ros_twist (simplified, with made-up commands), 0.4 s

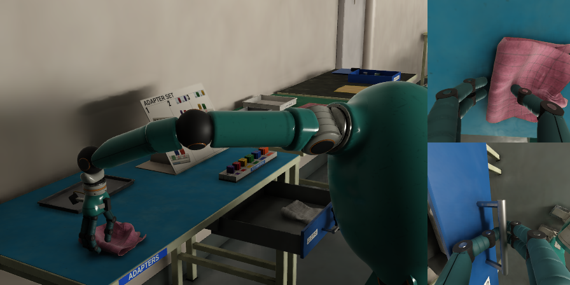R 299 -133 673, 43 19 -88, -81 -34 -47, 0, tips 0 -2 142, 12 9 146, -12 9 146. L 391 706 823, 2 -4 -100, 47 -88 4, 40, tips 0 29 146, 12 -28 146, -12 -28 147. Base. Camera -881 1237 1481, 78 -56 -28, -59 -81 -2

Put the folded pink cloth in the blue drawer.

right_twist: {linear: {x: 0.000, y: 0.000, z: 0.000}, angular: {x: 0.00, y: 0.00, z: 0.00}}
right_gripper: {position: 0.000}
right_thumb: {thumb_x: 0.000, thumb_y: 0.000, thumb_z: 0.000}
right_index: {index_x: 0.000, index_y: 0.000, index_z: 0.000}
right_middle: {middle_x: 0.000, middle_y: 0.000, middle_z: 0.000}
left_twist: {linear: {x: -0.001, y: 0.000, z: -0.020}, angular: {x: 0.00, y: 0.00, z: 0.00}}
left_gripper: {position: 0.040}
left_thumb: {thumb_x: 0.000, thumb_y: 0.000, thumb_z: 0.000}
left_index: {index_x: 0.000, index_y: 0.000, index_z: 0.000}
left_middle: {middle_x: 0.000, middle_y: 0.000, middle_z: 0.000}
cmd_vel: {linear: {x: 0.000, y: 0.000}, angular: {z: 0.000}}
